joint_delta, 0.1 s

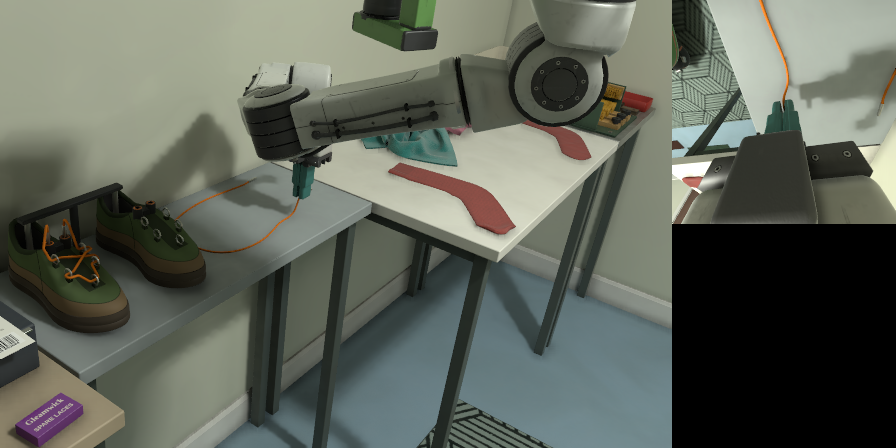R joints -47 69 91 81 -69 -86 -149, 847 14 59, 1 0 -100, 92 40 1, 5. Torso joints 450. Camera -203 718 664, 70 -54 -47, -56 -82 10

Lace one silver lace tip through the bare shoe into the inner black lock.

R428527519567483479499495
